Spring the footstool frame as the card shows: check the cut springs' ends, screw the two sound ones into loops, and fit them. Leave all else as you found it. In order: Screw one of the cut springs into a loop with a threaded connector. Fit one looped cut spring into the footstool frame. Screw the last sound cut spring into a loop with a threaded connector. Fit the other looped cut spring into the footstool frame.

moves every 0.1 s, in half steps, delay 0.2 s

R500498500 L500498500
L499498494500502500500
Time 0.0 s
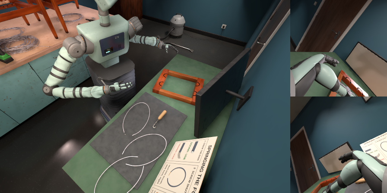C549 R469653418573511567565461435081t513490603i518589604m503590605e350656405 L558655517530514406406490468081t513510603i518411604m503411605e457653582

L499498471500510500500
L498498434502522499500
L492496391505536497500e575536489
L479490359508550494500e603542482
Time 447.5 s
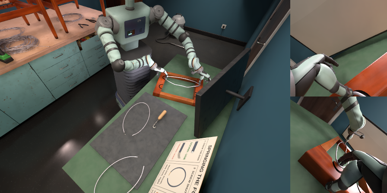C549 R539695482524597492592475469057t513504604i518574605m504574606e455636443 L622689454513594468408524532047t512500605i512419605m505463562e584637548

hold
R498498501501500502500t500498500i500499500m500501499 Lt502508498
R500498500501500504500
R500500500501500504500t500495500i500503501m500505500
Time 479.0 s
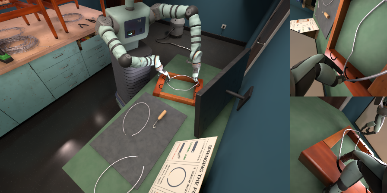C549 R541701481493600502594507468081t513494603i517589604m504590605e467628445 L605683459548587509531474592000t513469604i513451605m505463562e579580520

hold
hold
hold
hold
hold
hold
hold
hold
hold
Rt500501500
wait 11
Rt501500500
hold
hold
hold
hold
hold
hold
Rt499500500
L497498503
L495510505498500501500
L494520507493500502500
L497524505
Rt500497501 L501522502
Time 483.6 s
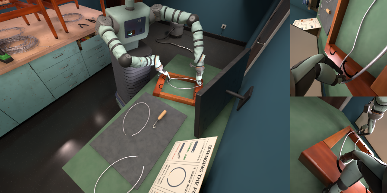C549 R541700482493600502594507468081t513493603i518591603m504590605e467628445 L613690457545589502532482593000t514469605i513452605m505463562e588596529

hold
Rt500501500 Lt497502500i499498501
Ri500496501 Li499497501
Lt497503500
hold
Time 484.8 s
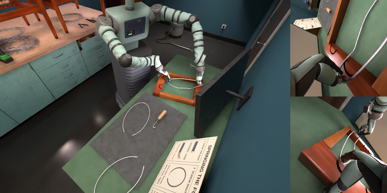C549 R542701481493600502594507468081t513493603i517589604m503589606e467628445 L613690456545589501532483593000t513470604i513452605m505463562e588597529

Ri500492502
Ri500492502m500501499 Lt496504500
Ri500491502 Li499496500
Lt496505501
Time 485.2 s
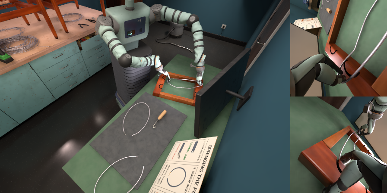C549 R542700481494600502594507468081t513493603i517585605m503589606e467628445 L613690456545589501532483593000t513469604i513452606m505463562e588597529

Ri500491502
Ri500491502 Li499495501
hold
Ri501491501 Lt495505501
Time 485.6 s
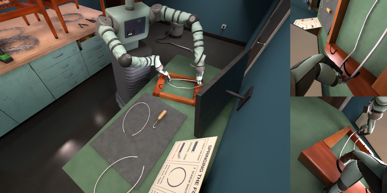C549 R542700481494600502594507468081t513494603i517584605m503590605e467628445 L613690456545589501532483593000t513470604i513452605m505463562e588597529

Lt495509500i499491501
Ri500492501 L498496501i498490501
L500496502t494510500i498489501
Lt494511501i498489502
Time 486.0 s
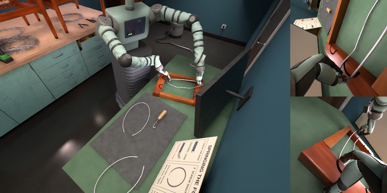C549 R542700481494600502594507468079t514494603i518582606m503590605e467628445 L613690456545589501532483593000t514470605i513452605m505463562e588597529

Lt494515501i498485502
L500496500t493516501i498484502
L502496500t493517502i498483502
Lt493518502i498482502
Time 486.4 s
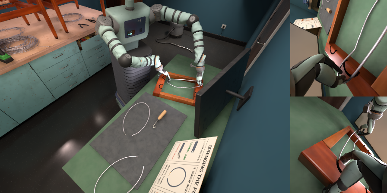C549 R542700481494600502594507468080t514494603i518582606m503590605e467628445 L614690456545589501532483593001t514471603i513451604m505463562e588597529

Lt493519502i498481502
Lt493519502i498480502
Lt493521502i498479502
Li498478502
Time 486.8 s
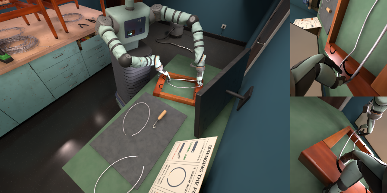C549 R542700481494600502594507467080t514494603i518582606m503590605e467628445 L614690456545589502532482593003t514472603i513450604m505463562e589598530

Lt492522501i497477502
Lt492523501i497476502
Lt492524501i497475502
Rt499501500 Lt492525501i497475502
Lt492526501i498474501
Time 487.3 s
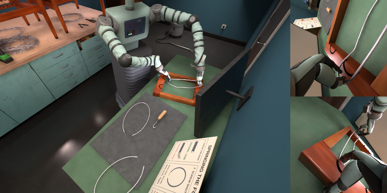C549 R542700481494600502594507467080t514494603i518582605m503590605e467628445 L614690456545589502532482593004t513473603i513449604m505463562e588598530

Li498474501
Lt492527501i498473501
Lt492528501
Lt492528500i498471500
Lt492529500
Li497470500
Lt492530500i497470500
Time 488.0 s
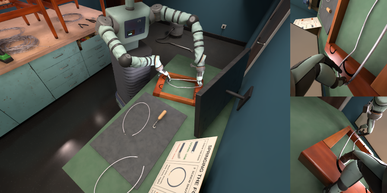C549 R542700481494600502594507467079t513494603i518583605m503590605e467628445 L614690456545589502532482593005t513473604i513447604m505463562e588598530

Lt497511502i499490502
Lt499499500i500502500m500500498
Lt500495499i501506499m500500497
Lt499497499i500504499
Lt498499500i500502500m500500497
Lt497501500i500499500
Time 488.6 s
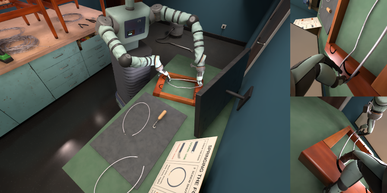C549 R542700481494600502594507468079t513494603i518581606m503590605e467628445 L614690456545589501532482593001t515471603i514450604m505463561e589598530

Lt497506501i500495501m500500501
L496496501t496510501i499490501
Lt496512502i499488502
L496494501t495514502i498487502m500500502
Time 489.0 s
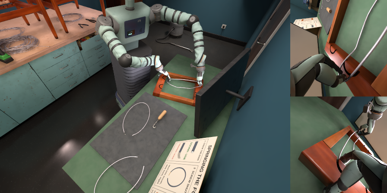C549 R542700481493600502594507468078t513495603i518580606m503590605e467628445 L614690456545589501532482593000t517469603i514452604m505463559e589598530

Lt495516502i498485502
Lt494518502i498483502m500500502
Lt493519502i498480503
Lt493521502i498478503
Lt493523502i498476503
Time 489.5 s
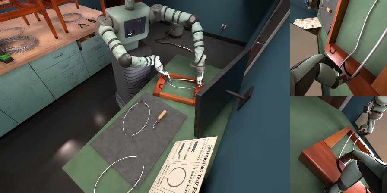C549 R542700481493600502594507468078t513495603i518581606m503590605e467628445 L614690456545589502532482593001t516471602i514451602m506463562e588597530

Lt492525502i498474503
Lt492527502i498472503
Lt491529501i497470502
Lt491531501i497468501
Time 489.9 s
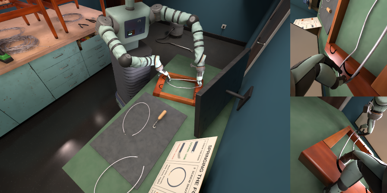C549 R542700481494600502594507468078t513495603i518581606m503590605e467628445 L614690456545589502532482593002t515471602i514451603m506463562e588597530

Li498466501
Rt500500501 Lt492532501i498464500
Lt492534501i498462500
Rt500501500 Lt492536500i498461499
Rt500502499 Lt492537500i498459499
